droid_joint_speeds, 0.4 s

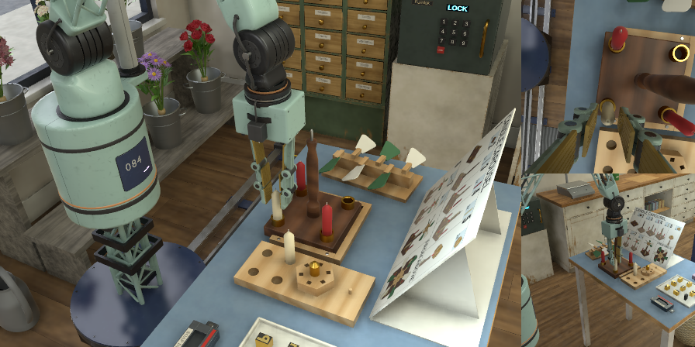R joints 8 33 124 0 23 81, 639 -84 952, 1 0 -100, 100 1 1, 34. Torso joints 157. Camera 1117 -873 1666, -44 68 -58, 86 50 -7

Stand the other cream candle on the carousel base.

[0.03, -0.16, -0.10, 0.00, 0.26, -0.03, 0.81, 0.000]
